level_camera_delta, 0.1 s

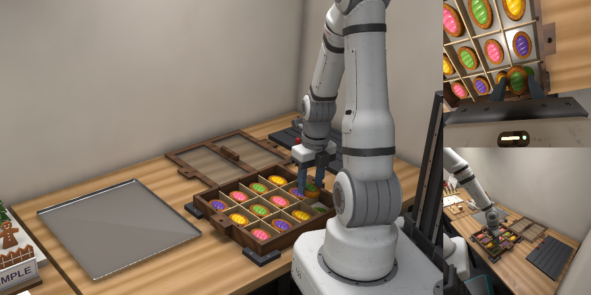R 239 784 1303, -1 100 0, 87 1 50, 44. Base. Camera 869, 1 46 89, 100 -1 0

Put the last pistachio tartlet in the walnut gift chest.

R529505499500488499498 B500500500
